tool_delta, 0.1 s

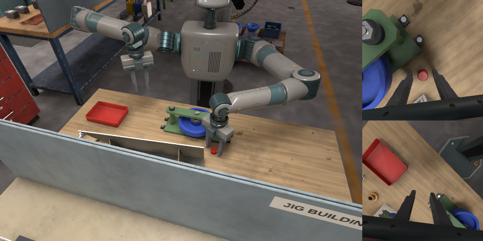R -190 627 858, 0 100 0, 95 0 32, 40. L 138 794 625, 0 100 0, 69 0 -73, 56. Base. Camera 813, -1 70 71, 100 1 0

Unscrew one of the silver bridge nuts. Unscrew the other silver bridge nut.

R473528494500500539500 L500500460500500518497 B500500500
